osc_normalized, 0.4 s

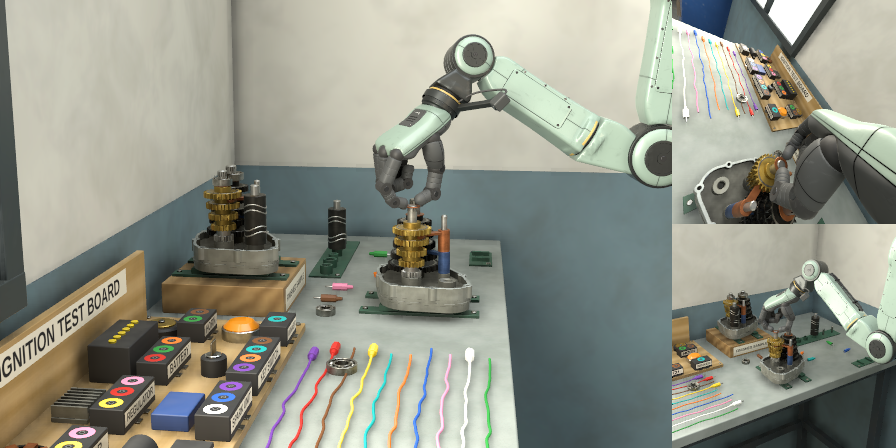R 505 114 168, 2 -3 -100, 79 61 0, 6, tips 22 37 129, 24 71 131, 8 53 82, -14 50 72. Base. Camera 430 1606 457, 12 -97 -21, -99 -13 0

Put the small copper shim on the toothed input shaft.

[-0.002, -0.001, -0.064, 0.000, 0.000, 0.000, 0.94, 0.000, 0.000, 0.000, 0.000, 0.000, 0.000, 0.000, 0.000, 0.000, 0.000, 0.000, 0.000, 0.000, 0.000, 0.000]
